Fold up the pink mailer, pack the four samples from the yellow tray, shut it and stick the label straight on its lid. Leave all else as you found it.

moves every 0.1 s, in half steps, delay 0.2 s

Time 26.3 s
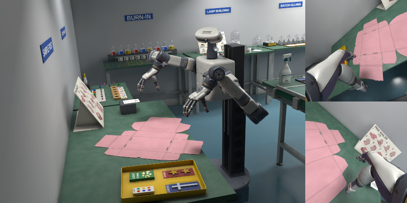C517 R485623710500600500403500478096t515488623i521606624m504606625r487607622l472604602e495586798 L547630616500600500597500523096t515512623i521394624m504394625r487393622l472396602e627640626

hold
R500496500 L500496500
R500486500e500486500 L500486500e500486500
R500470500e500470500 L500470500e500470500
R500456500e500456500 L500456500e500456500
R500446500e502450499 L500446500e498448497
R500444500e502450499 L500446500e498448497
R500448500e500452500 L500450500e499452498
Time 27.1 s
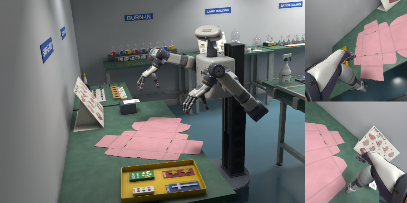C517 R485618710500600500403500478096t515488623i521606624m504606625r487607622l472604602e495581798 L547625616500600500597500523096t515512623i521394624m504394625r487393622l472396602e626635626

R500452500e500452500 L500452500e500452500
R500454500e500452500 L500452500e500452500
R500454500e500452500 L500452500e500452500
R500454500e500454500 L500454500e500454500
R500456500e500454500 L500456500e500456500
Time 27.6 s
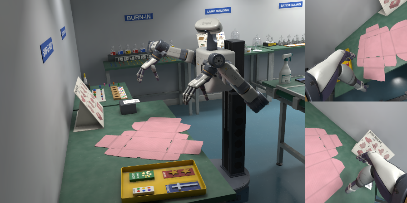C517 R485605710500600500403500478096t515488623i521606624m504606625r487607622l472604602e496567797 L547611616500600500597500523096t515512623i521394624m504394625r487393622l472396602e626621625

R500456500e500456500 L500458500e500456500
R500458500e500456500 L500458500e501458502
R500456500e498456501 L500456500e501456502
R500464500e498458501 L500462500e504460505
R500476500e498470501 L500476500e504472505
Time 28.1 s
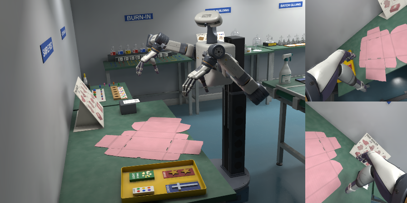C517 R485595710500600500403500478096t515488623i521606624m504606625r487607622l472604602e496558797 L547602616500600500597500523096t515512623i521394624m504394625r487393622l472396602e626612626

hold
hold
hold
hold
hold
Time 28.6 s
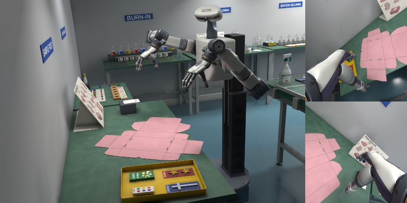C517 R485590710500600500403500478096t515488623i521606624m504606625r487607622l472604602e495552798 L547596616500600500597500523096t515512623i521394624m504394625r487393622l472396602e627607626

hold
B500504500
B500513499
B501526499
B501538498
B501548498
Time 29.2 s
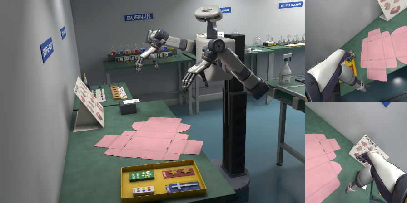C517 R485590709500600500403500478096t515488623i521606624m504606625r487607622l472604602e496552796 L547596615500600500597500523096t515512623i521394624m504394625r487393622l472396602e627607624

B501557497
B501563497
B501568497
B501570497
B501571497
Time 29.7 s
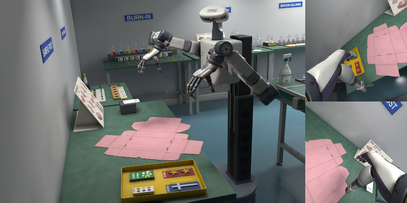C517 R490590685500600500402500478096t515488623i521606624m504606625r487607622l472604602e501552772 L551596590500600500598500522096t515512623i521394624m504394625r487393622l472396602e631606600

B501568496
B501564497
B500558497
B500551498
B500541498
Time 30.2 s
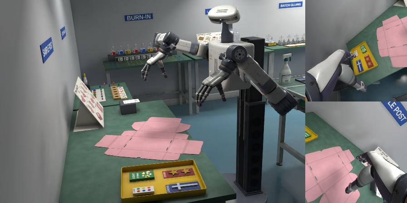C517 R497590651500600500402500480096t515488623i521606624m504606625r487607622l472604602e509552739 L556597555500600500598500521096t515512623i521394624m504394625r487393622l472396602e636606565

B500531498
B500519499
hold
hold
hold
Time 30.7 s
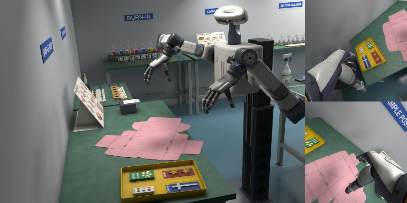C517 R500590632500600501402500480096t515488623i521606624m504606625r487607622l472604602e513552720 L559597536500600501598500520096t515512623i521394624m504394625r487393622l472396602e639606545

hold
R500500497
hold
hold
hold
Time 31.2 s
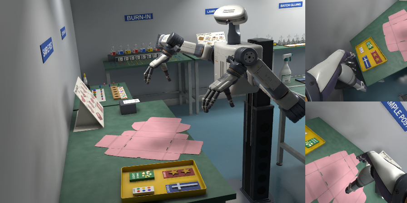C517 R500590633500600500402500480096t515488623i521606624m504606625r487607622l472604602e513552720 L559596537500600500598500520096t515512623i521394624m504394625r487393622l472396602e639606546

hold
Lm500502500
Li498500500m500519499r500511501l500502501
Li496500500m500544485r500542494l502524507
Li495500500m502554462r502563467l506554496
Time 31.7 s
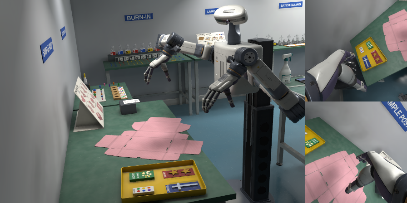C517 R500590633500600500402500480096t515488623i521606624m504606625r487607622l472604602e513552720 L559596537500600500598500520096t515512623i521394624m504394625r487393622l472396602e639606545

Lm502540457r503550448l507560468
Li498500500m502516470l505537455
Ll501510466
Lm500501494l500500486
Lm500500496r500499495l500499494
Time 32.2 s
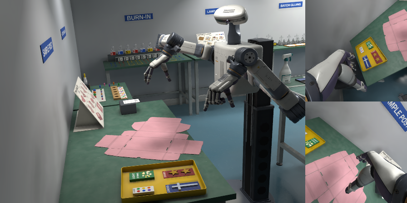C517 R500590633500600500402500480096t515488623i521606624m504606625r487607622l472604602e513552720 L559596537500600500598500520072t515512623i516396624m506456581r490461574l479462576e639606545

Rm500498500 Lm500500497
Ri498500500m500481499r500489501l500498501 Lr500500498
Ri496500500m500456485r500458494l502476507 Lr500500499
Ri495500500m502445462r502437467l506446496
Rm502460457r503451448l507440468
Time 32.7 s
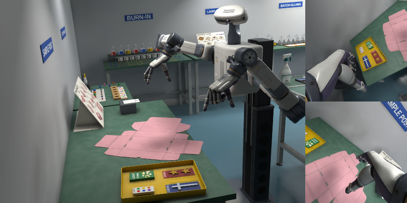C517 R500590633500600500402500480096t515488623i521606624m504600625r487604622l472604603e513552720 L559596537500600500598500520072t515512623i515394624m506456575r490460567l479461560e639606545

Ri498500500m502484470l505463455
Rl501490466
Rm500499494l500500486
Rm500500495r500500495l500501494
E490501
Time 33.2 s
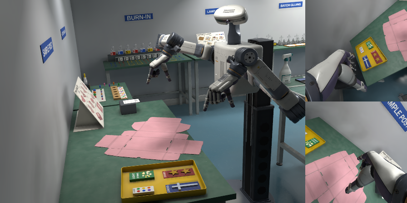C517 R500590633500600500402500480072t515488623i515605624m506544579r490540571l479538566e513552720 L559596537500600500598500520072t515512623i515394624m506456575r490460566l479461560e639606545

E465503
E430507
E399510
E381512
E383511
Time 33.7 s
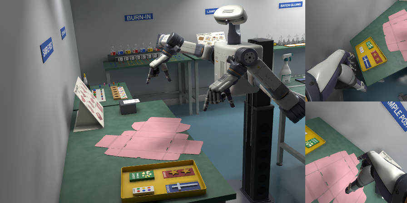C517 R500590633500600500402500480072t515488623i515606624m506544574r490540566l479539560e513552720 L559596537500600500598500520072t515512623i515394624m506456575r490460566l479461560e639606545

E405509
E440506
hold
hold
hold
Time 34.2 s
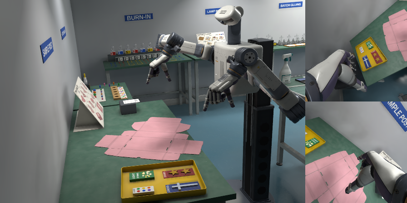C517 R500590633500600500402500480072t515488623i515606624m506544574r490540566l479539560e513552720 L559596537500600500598500520072t515512623i515394624m506456575r490460566l479461560e639606545

hold
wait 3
L498502500
L496506499502502500500
L492512498504502501500e496506501
L486518497506504499500e489514502
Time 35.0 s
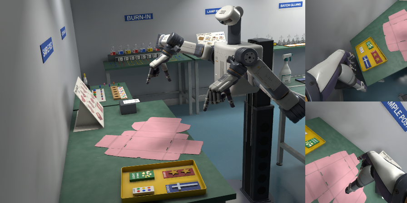C517 R500590633500600500402500480072t515488623i515606624m506544574r490540566l479539560e513552720 L559596537500600500598500520072t515512623i515394624m506456575r490460566l479461560e639607545

L480524498508504500500e481518502
L474530499508506500500e481520502
L469538500510508500500e479522504
L463544501512510500500e477522504
L454548503514512501500e469526504
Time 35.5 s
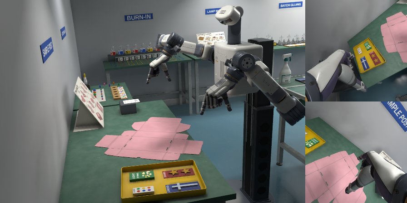C517 R500590633500600500402500480072t515488623i515606624m506544574r490540566l479539560e513552720 L555601537501600505599499517072t515512623i515394624m506456575r490460566l479461560e637609546

L447552510514514501500e460528504
L442554515513516498500e452532507
L434558522513516498500e449530508
L429560529513518498500e445528507
L423562536512520500500e443524509
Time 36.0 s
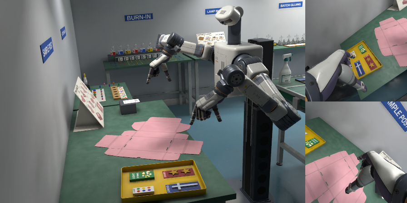C517 R500590633500600500402500480072t515488623i515606624m506544574r490540566l479539560e513552720 L544613539502599516600497506072t515512623i515394624m506456575r490460566l479461560e629616547

L418560543510522500500e437522510
L415556548508524500500e433516509
L413554556504526499500
L412552560502526498500e424508511
L414548564500526498500e424502511
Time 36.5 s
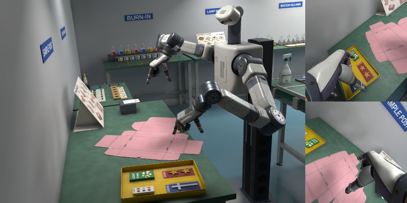C517 R500590633500600500402500480072t515488623i515606624m506544574r490540566l479539560e513552720 L526627548507597525599495488072t515512623i515394624m506456575r490460566l479461560e614621549

L417542567496528499500e424494511
L420536565494528499500e426490512
L424534564490526498500e426484512
L431530560488524500500e430480512
L436524554486524499500e436474512
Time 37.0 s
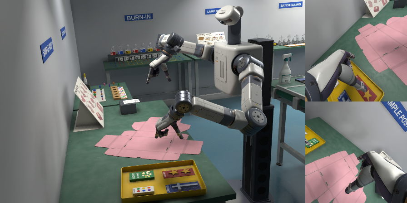C517 R500590633500600500402500480072t515488623i515606624m506544574r490540566l479539560e513552720 L506638563515597521594493466072t515512623i515394624m506456575r490460566l479461560e595621551

L442520547486522499500e438470512
L449516541484520499500e443468511
L454514534484520501500e449470512
L460510527484518501500e455468509
L464506519484514501500e459470510
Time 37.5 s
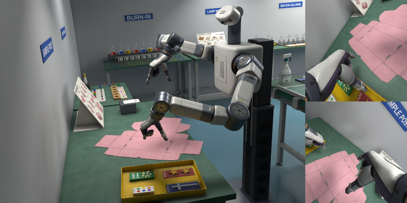C517 R500590633500600500402500480072t515488623i515606624m506544574r490540566l479539560e513552720 L491644575520598507585486449072t515512623i515394624m506456575r490460566l479461560e579614554

L469504514484512501500e466470507
L474502509485510501500e470474508
L480502506488508500500e478478506
L485500503490506500500e483482505
L489500502494506501500e489488504
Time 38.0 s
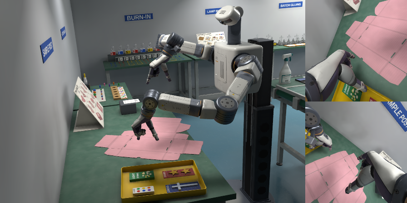C517 R500590633500600500402500480072t515488623i515606624m506544574r490540566l479539560e513552720 L482646579520598491578479441072t515512623i515394624m506456575r490460566l479461560e569607557

hold
hold
L500500500
hold
hold
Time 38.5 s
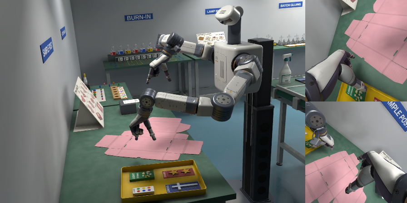C517 R500590633500600500402500480072t515488623i515606624m506544574r490540566l479539560e513552720 L480645579519597485576476440072t515512623i515394624m506456575r490460566l479461560e567604558

L500500500
hold
R505504497499498496500
R509508494496496491500
R518514489493496484500e497510505 L500500500498500500500
R525518487488494479500e496510509
R535520480485492473500e495512513
R543520478481490464500e493518515
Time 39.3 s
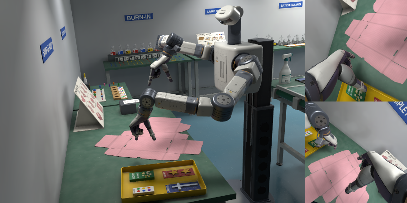C517 R503591631507600497403506478072t515488623i515606624m506544574r490540566l479539560e512553721 L480646579519597485576476440072t515512623i515394624m506456575r490460566l479461560e567604558

R552518474478490457500e491526515
R559514471473490452500e491530516
R566506468470492447500e490536518
R570492465465492440500e490540520
R570476465460496435500e491540527
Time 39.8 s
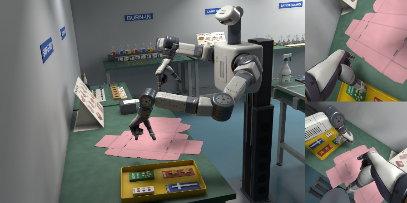C517 R516595625539590482411532467072t515488623i515606624m506544574r490540566l479539560e511558724 L480645579519597485576476440072t515512623i515394624m506456575r490460566l479461560e566604558

R566458466457500428500e492540531
R559442469454504423500e493548527
R542420472451508419500e494550531
R523404476448514414500e495554534
R495392483449522410500e497554536 Le500500500
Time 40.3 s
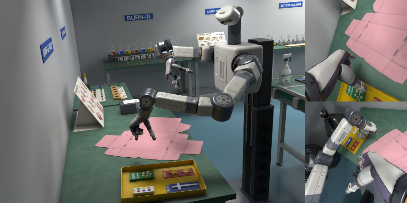C517 R533585616579544458439561450072t515488623i515606624m506544574r490540566l479539560e509567729 L480645579519597485576476440072t515512623i515394624m506456575r490460566l479461560e566604558

R465386493450528404500e499558535 L500500500
R430390504454534403500e502560539
R395400516457538400500e505560538
R364420528460544396500e507558536
R335448540464548393500e510558541
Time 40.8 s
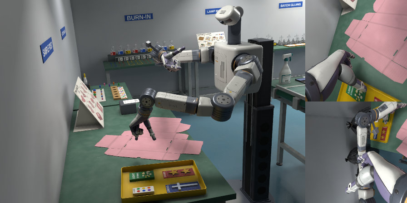C517 R527556613570462439477569431072t515488623i515606624m506544574r490540566l479539560e508580738 L480645579519597485576476440072t515512623i515394624m506456575r490460566l479461560e566604558

R316482553471552392500e514558544
R307522565479552392500
R311564576485552391500
R320602586492552388500e521556539
R343636591498548389500e523550539
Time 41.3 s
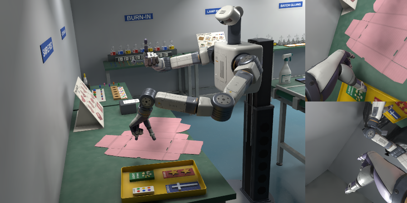C517 R483548624487419442503558418072t515488623i515606624m506544574r490540566l479539560e511592747 L480645579519597485576476440072t515512623i515394624m506456575r490460566l479461560e566604558

R369666592504544391500e523546537
R399686598506542389500e525544538
R429694598506540387500e524536533
R453694603505542383500e521528529
R473684603499546382500e514518519
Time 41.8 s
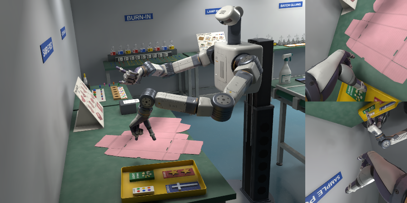C517 R447586647412470463520547414072t515488623i515606624m506544574r490540566l479539560e516604757 L480646579519597485576476440072t515512623i515394624m506456575r490460566l479461560e566605558

R490662602495552383500e508510512
R503634595492558388500e503500507
R514604584492560398500e498496500
R522578574491560411500e496494497
R528560563493556421500e496492497
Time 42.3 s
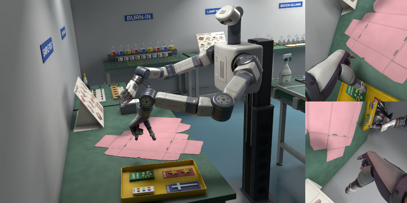C517 R443629673419559500517523404072t515488623i515606624m506544574r490540566l479539560e520609762 L480646579519597485576476440072t515512623i515394624m506456575r490460566l479461560e566604558

R532544555496552430500e496492497
R534532546496546438500e496494497
R533524539499542445500e496494497
R531516531499536453500e496494497
R526510524500530461500e496494497
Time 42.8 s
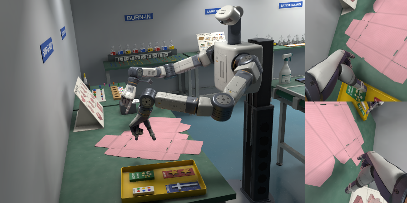C517 R453644688478595521483518403072t515488623i515606624m506544574r490540566l479539560e519607761 L480646579519597485576476440072t515512623i515394624m506456575r490460566l479461560e566604558

R521506518500524469500
R515504515500518478500
R512502511501512484500
hold
hold
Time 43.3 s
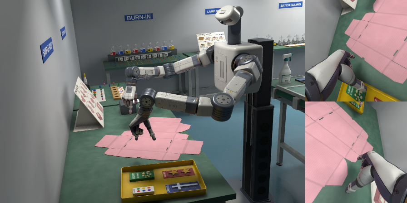C517 R459645693505597522471523407072t515488623i515606624m506544574r490540566l479539560e518606761 L480645579519597485576476440072t515512623i515394624m506456575r490460566l479461560e566604558

hold
R500540500 L500540500
R500582500 L500582500
R500612500 L500612500
R498604498500500500500 L498602500
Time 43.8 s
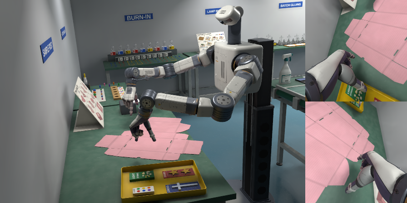C517 R460650693507597523470524408072t515488623i515606624m506544574r490540566l479539560e519607761 L480650579519597485576476440072t515512623i515394624m506456575r490460566l479461560e567605558

R500570500 L500568500
R502528500 L502528500
hold
hold
L500500500
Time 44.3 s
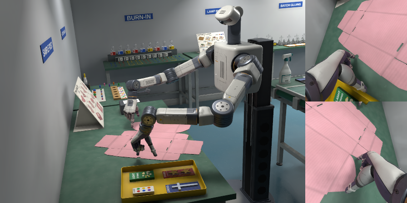C517 R460667693508597523470524408072t515488623i515606624m506544574r490540566l479539560e521615759 L480666579519597485576475440072t515512623i515394624m506456575r490460566l479461560e568613561

R500510500 L498510502
R502524500 L500524502
R502534500 L499534504
R500530500 L500530502
R500518500 L500518502
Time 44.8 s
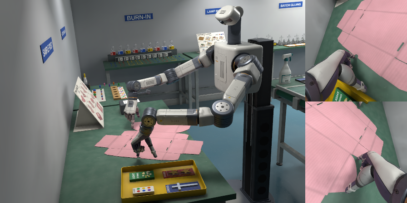C517 R460669693508597523470524408072t515488623i515606624m506544574r490540566l479539560e522616759 L480669580519597485576476440072t515512623i515394624m506456575r490460566l479461560e568613561

hold
hold
hold
L498504500
hold
hold
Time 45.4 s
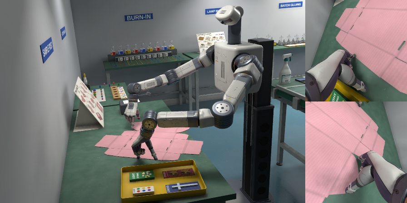C517 R460672693507597522470523408072t515488623i515606624m506544574r490540566l479539560e523617758 L480672580519597485576476440072t515512623i515394624m506456575r490460566l479461560e568615562

R500500498 L500500500
R503498496 L500498502
R507498493 L501498506
R514500491 L502498511
R518500491 L504500511
R516500491 L508500510
R512500490 L527500507502500500500
